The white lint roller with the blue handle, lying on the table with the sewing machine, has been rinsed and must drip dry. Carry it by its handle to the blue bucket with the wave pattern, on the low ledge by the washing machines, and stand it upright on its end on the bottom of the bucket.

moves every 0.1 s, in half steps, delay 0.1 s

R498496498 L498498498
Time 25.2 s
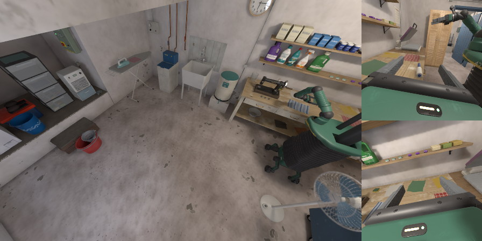C550 R999720509543529585589499455110e999729379 L995768576590507458457513411110e918704556

B504496500
B513487500
B524478499
B529472499
R520508501 B527474499
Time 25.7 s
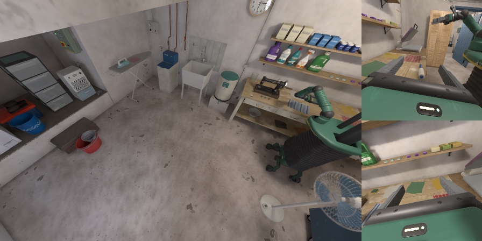C550 R999719514544529585589498455110e999729384 L999768581590507457457513411110e929704561

B519482500
hold
hold
hold
hold
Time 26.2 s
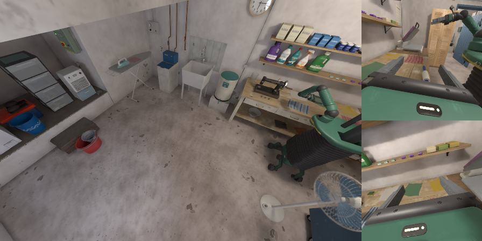C550 R999719515544529585589499455110e999728386 L999768583590507457457513411110e935704563

L504500504
hold
hold
hold
hold
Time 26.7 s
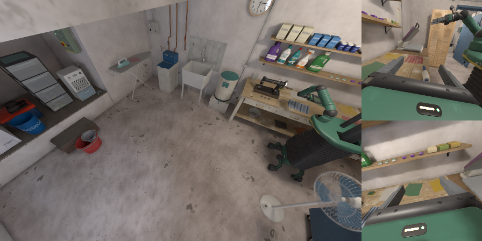C550 R999720516544529585589499455110e999729386 L999768583590507457457513411110e936704563

hold
R492502499500496500500e504516500
R486510497498492500497e512536503
R488526501498484498500e523568510
R491542507496476498497e531586520
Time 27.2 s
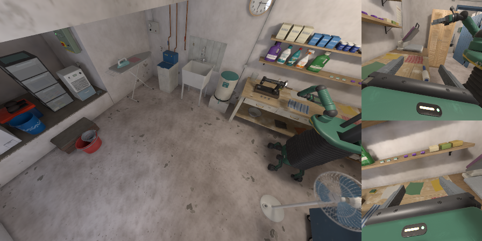C550 R999724517536530588593498463104e999737387 L999768583590507457457513411110e935704563

R493556514494468500500e528588524
R491564515494464500497
R489566515494464498500
R487564513494462498497
R487566513492462497500
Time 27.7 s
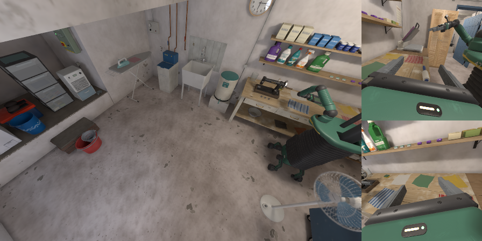C550 R999740520509534594600496492098e999758394 L999768583590507457457513411110e935704563

R489566513492464497500
R489566513494464498500
R487566511494462498495
R487566509492462497500
R489566509492464497497
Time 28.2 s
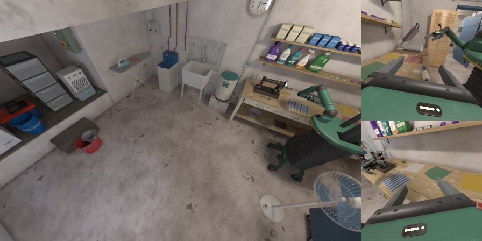C550 R999761524474540588595494530090e999769405 L999768583590507457457513411110e935704563

R489566509494464498500
R491564509494464498497
R491566509492464495500
R489566509492464495497
R489566507494464498500
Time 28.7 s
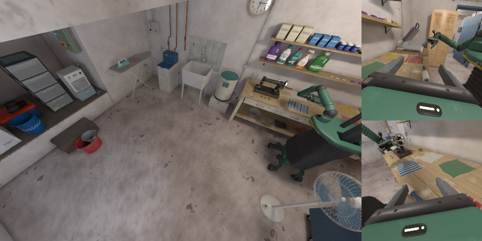C550 R999779527447545572579495561084e999772417 L999768583590507457457513411110e935704563

R491564507494464498497
R491564507492464497500
R491566507492464495497
R494566506494464496500
R494564506494464498500
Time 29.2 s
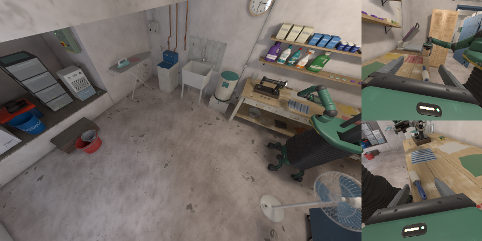C550 R999796529429549551556497582078e999771434 L999768583590507457457513411110e935704563

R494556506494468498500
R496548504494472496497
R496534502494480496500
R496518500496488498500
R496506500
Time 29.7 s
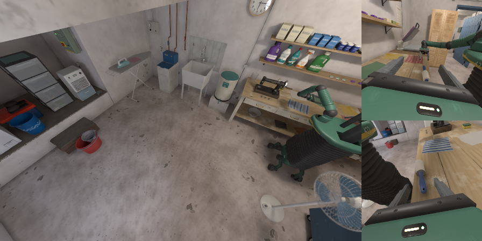C550 R999808530420551531536500593075e999768450 L999768583590507457457513411110e935704563

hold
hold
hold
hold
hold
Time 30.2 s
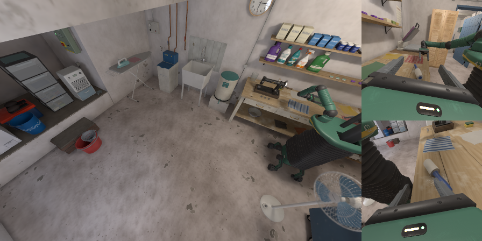C550 R999808530420552531536500593075e999768450 L999768583590507457457513411110e935704563

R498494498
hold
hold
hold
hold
